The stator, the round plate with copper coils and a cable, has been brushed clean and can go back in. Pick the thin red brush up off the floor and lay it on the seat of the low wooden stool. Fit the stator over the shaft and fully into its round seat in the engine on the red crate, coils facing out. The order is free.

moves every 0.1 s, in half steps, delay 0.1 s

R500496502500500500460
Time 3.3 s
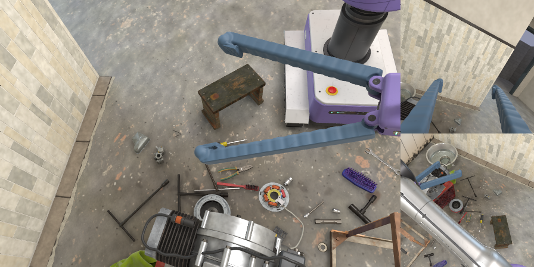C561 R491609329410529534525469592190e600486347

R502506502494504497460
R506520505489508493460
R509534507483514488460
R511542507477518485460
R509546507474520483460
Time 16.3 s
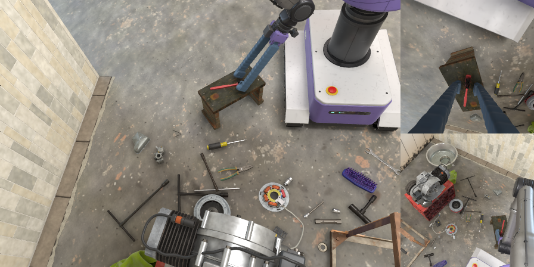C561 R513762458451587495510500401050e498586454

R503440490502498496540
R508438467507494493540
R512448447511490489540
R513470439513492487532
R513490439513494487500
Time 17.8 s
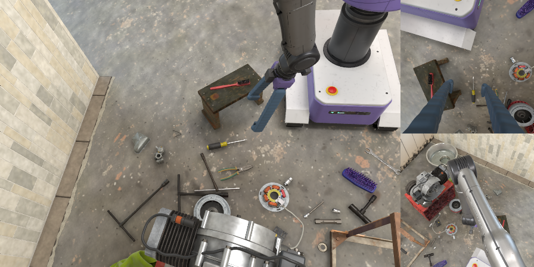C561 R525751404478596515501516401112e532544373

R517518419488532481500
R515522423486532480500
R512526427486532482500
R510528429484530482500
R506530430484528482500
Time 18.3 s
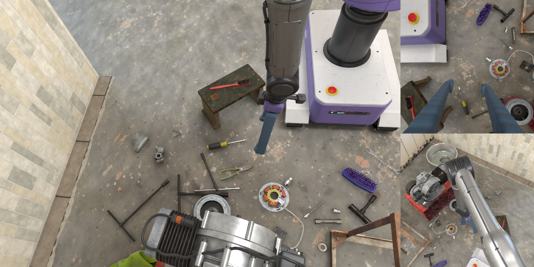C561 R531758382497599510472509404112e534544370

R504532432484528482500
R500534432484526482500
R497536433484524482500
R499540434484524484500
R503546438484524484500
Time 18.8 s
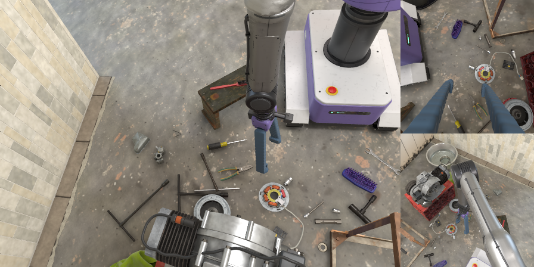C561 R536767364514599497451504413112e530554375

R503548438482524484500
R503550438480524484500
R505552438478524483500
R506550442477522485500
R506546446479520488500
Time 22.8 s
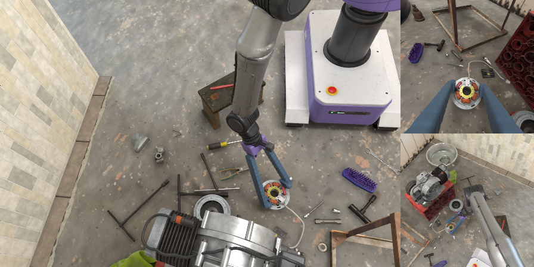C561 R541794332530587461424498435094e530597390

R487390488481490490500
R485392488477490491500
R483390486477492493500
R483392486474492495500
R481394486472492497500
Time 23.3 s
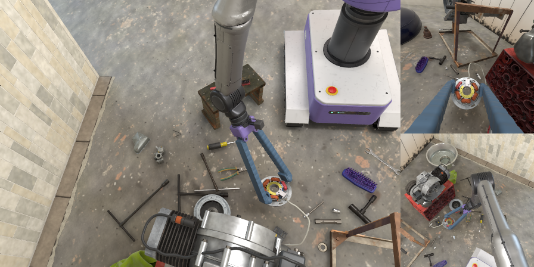C561 R537762328538576447429488431094e518578396

R477396485468492498500
R476400483466492500500
R472408481465494504500
R474420481465496508500
R474432481465496510500
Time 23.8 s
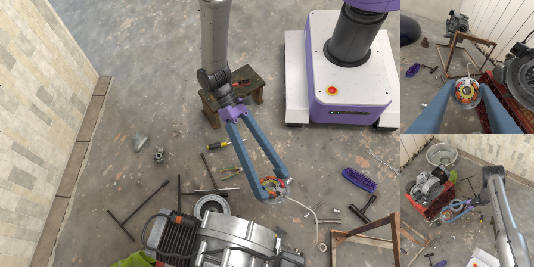C561 R531736324541559430434466433094e509569407

R472440483464498512500
R472448481464498514500
R472454481466500516500
R470456481468502517500
R472458483470504519500
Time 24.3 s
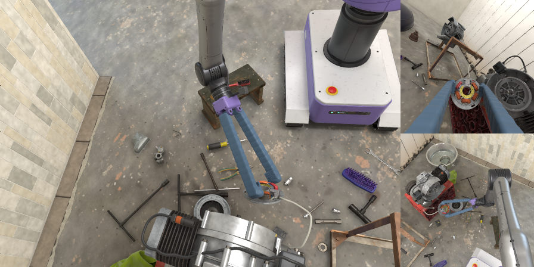C561 R523722318536539415443438447094e506574416

R474458485469504521500
R474456485469502521500
R474458483469502521500
R476460483471504523500
R476462483473506525500
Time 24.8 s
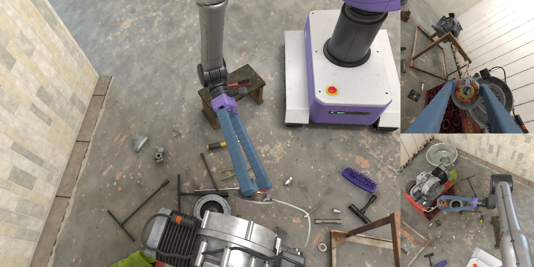C561 R516712313528521406457416468094e506583420

R476462485473506525500
R477462485473506525500
R479464486473506525500
R481466488477506524500
R481470488479506522500
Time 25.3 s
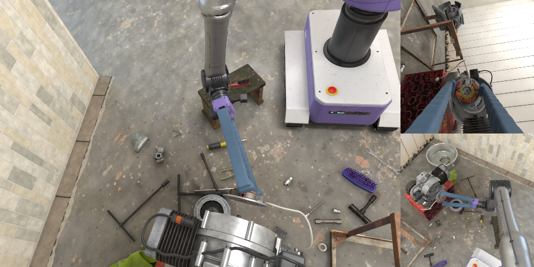C561 R509703309521504402478403492094e509593422

R485474490482506518500
R491480493486504515500
R494486497491504509500
hold
hold
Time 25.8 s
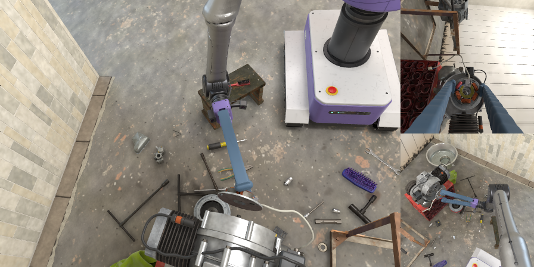C561 R506699307518495402491400504094e512599421

hold
hold
R500494500
R500492500
R502492500
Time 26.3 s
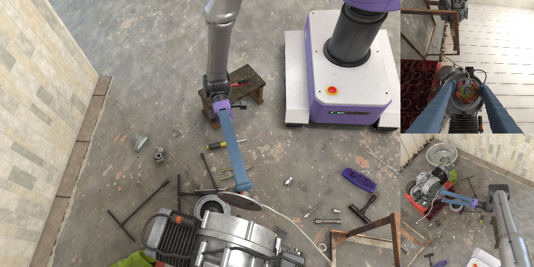C561 R506699307518495402491400504094e512600421

hold
hold
hold
R500494500
hold
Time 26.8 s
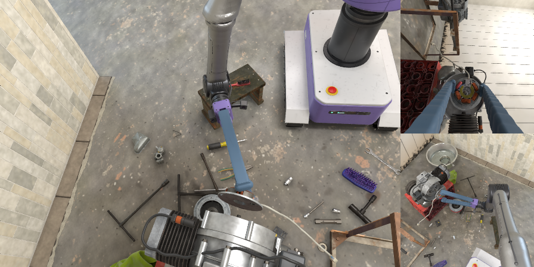C561 R506698307518495402491400504094e512599421

hold
hold
hold
hold
hold
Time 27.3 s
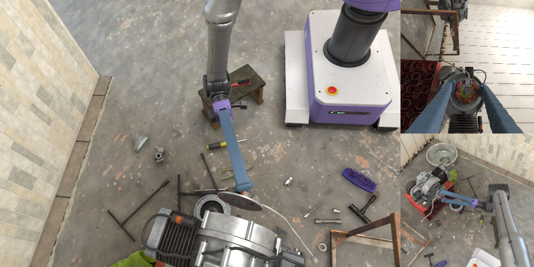C561 R506698307518495402491400504094e512599421

hold
hold
hold
hold
hold
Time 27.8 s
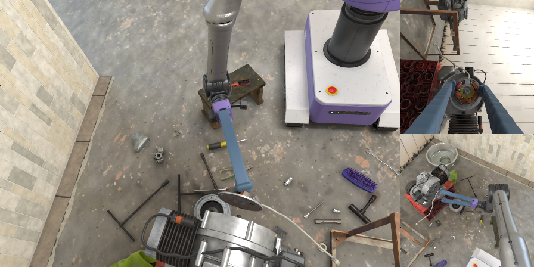C561 R506698307518495402491400504094e512599421

hold
hold
hold
hold
hold
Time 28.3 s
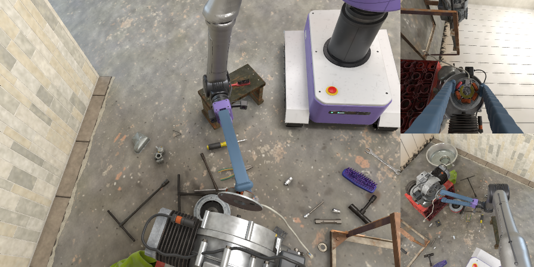C561 R506698307518495402491400504094e512599421

hold
hold
hold
hold
hold
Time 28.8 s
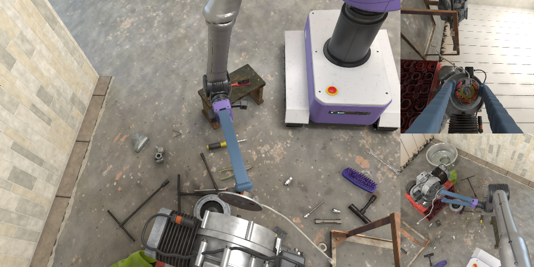C561 R506698307518495402491400504094e512599421

hold
hold
hold
hold
hold
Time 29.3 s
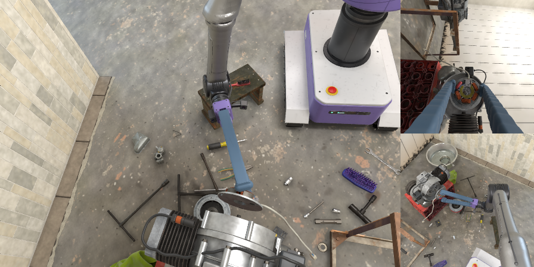C561 R506698307518495402491400504094e512599421

hold
hold
hold
R493498487498498500500
R489500473498496500500
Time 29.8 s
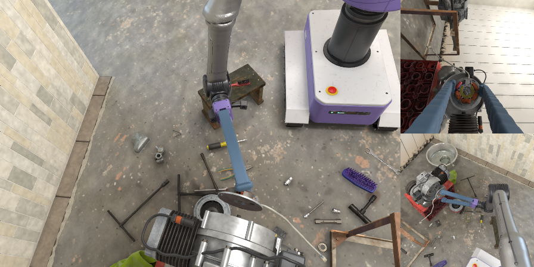C561 R506698307518495402491400504094e512599421

R486500460500496502500
R487498454500500502500
R491500453
R495500455
R494498463
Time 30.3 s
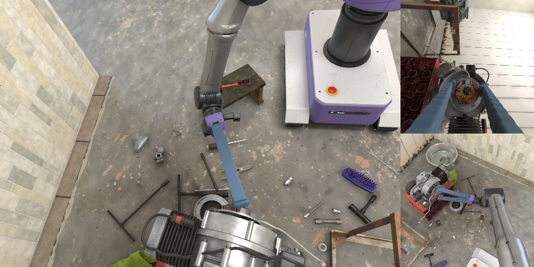C561 R503700295522494403492400504094e518606417

R495496473
R496494485500502500500
hold
hold
hold
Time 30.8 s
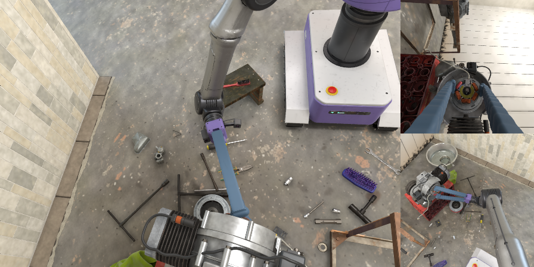C561 R502700290521495402491400503094e520607414

hold
hold
hold
R498494500
R496492496
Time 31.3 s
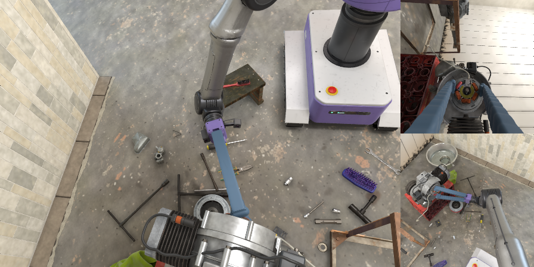C561 R502700290521495402491400504094e520607414

R499492494
R499494494
R498494496
R497494494
hold
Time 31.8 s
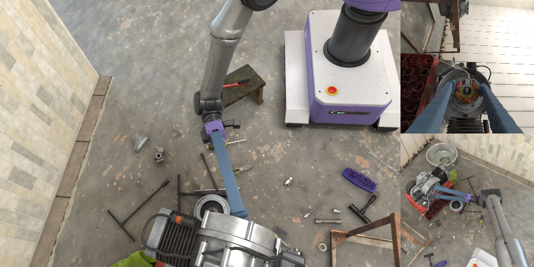C561 R502700289521495402491400503094e520607413

hold
R499496494
hold
hold
R498498496
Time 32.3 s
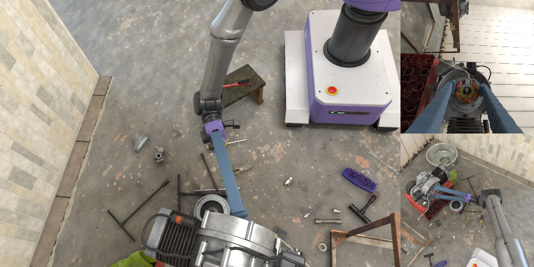C561 R502700289521495402491400503094e520607413

hold
R500496496
R498494498
R498494496
R498494496
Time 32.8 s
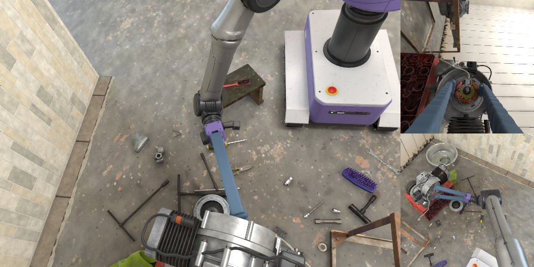C561 R502700288521495402491400504094e521608413

R498494496
R499494494
R499494494
hold
R498494500
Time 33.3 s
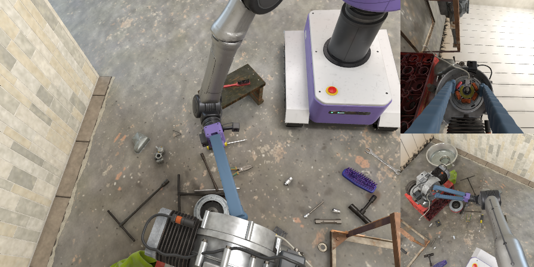C561 R501700286521495402491400504094e522609413

hold
hold
hold
hold
hold
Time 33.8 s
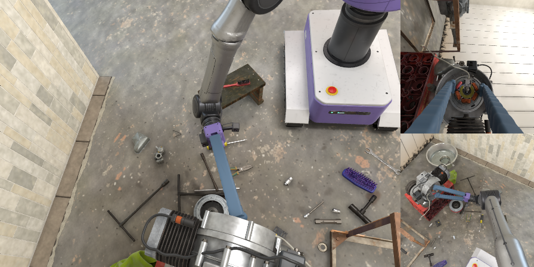C561 R501700286521495402491400504094e522609413

R500494498
R498496496
R498496496
R498496496
R499496494
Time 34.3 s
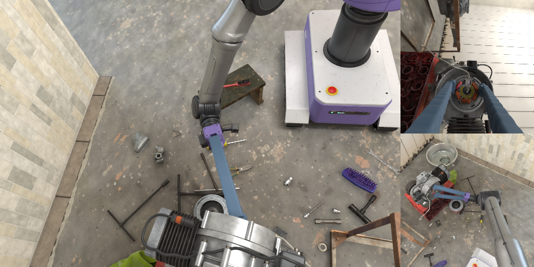C561 R501700285521495402491400504094e522610413

R499496494
R499496494
hold
hold
R498494496
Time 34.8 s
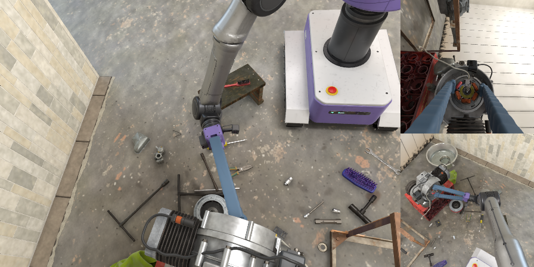C561 R501700285521494402492400504094e523611412

hold
hold
hold
hold
hold
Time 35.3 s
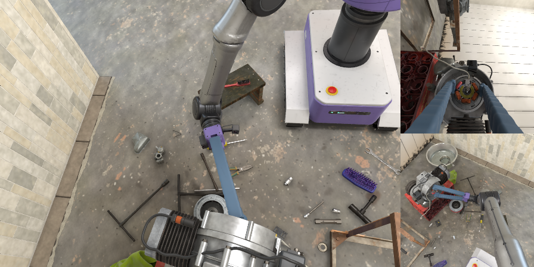C561 R501700285521494402492400504094e523611412

hold
R499496494
hold
R497496494
hold
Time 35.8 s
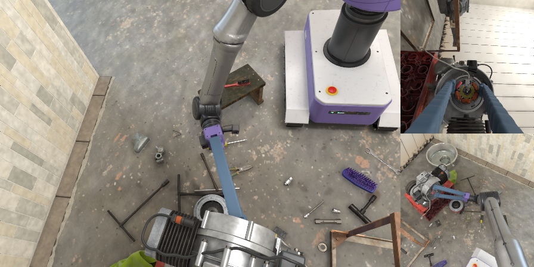C561 R501700285521494402492400504094e523611412

R497494492
hold
hold
R497496494
hold
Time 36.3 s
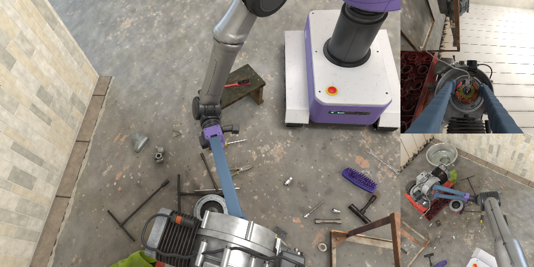C561 R501700285521494402492400504094e523611412

hold
hold
hold
R500496500498500500500
hold
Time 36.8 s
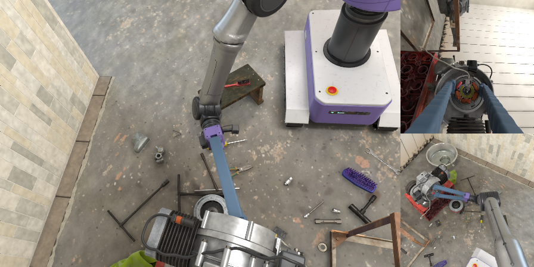C561 R501700285521494402492400504094e523612412

hold
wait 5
R500496500500500500523
hold
hold
hold
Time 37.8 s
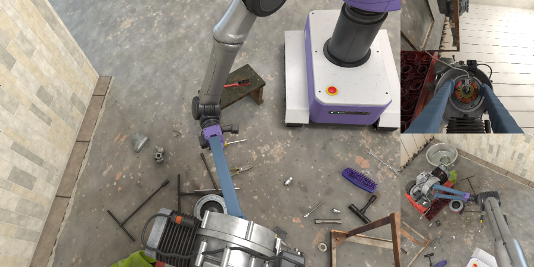C561 R500700285521494402491400504104e523611412

hold
hold
hold
hold
hold
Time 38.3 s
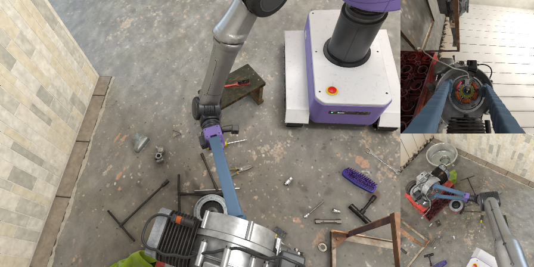C561 R501700285521494402491400504118e523612412

R502498504
R502496520502500500500
R503492541
R507490561
R510492574
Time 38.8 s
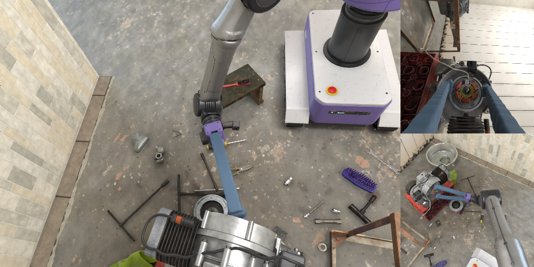C561 R501700289520495402492400504118e520608414

R509490578
R510490572
R510490557
R505492541
R503494523
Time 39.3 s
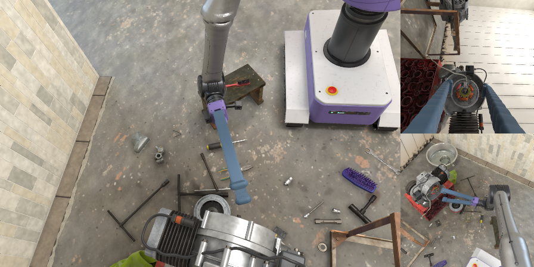C561 R503699308519495402492400503118e512600423

R501496508
hold
hold
hold
hold
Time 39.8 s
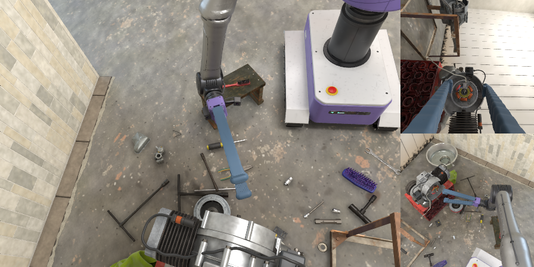C561 R504699311521495402492400503118e511601425

hold
hold
hold
hold
hold
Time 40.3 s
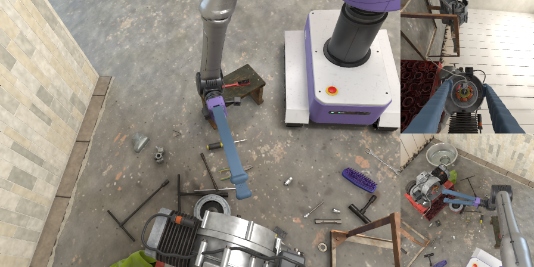C561 R504699311521495402492400503118e511601425

hold
hold
hold
hold
hold
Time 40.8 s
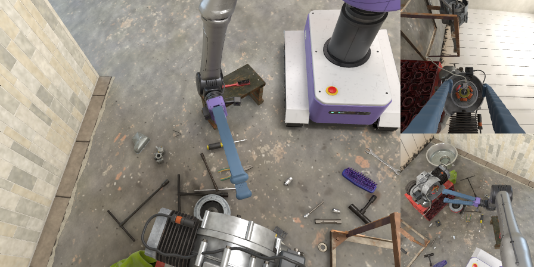C561 R504698311521495402492400503118e511601425

done
